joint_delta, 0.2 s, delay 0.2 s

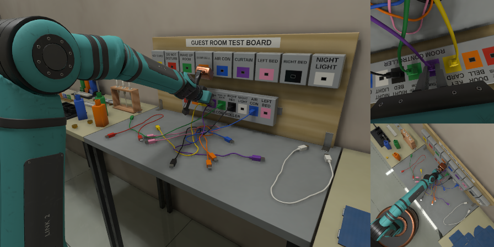R joints -31 11 102 -41 14 47, 824 409 113, 79 28 -55, -33 94 0, 16. Camera 208 -393 446, 47 79 -39, 85 -53 -5

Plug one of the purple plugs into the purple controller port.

R501506488538509463484
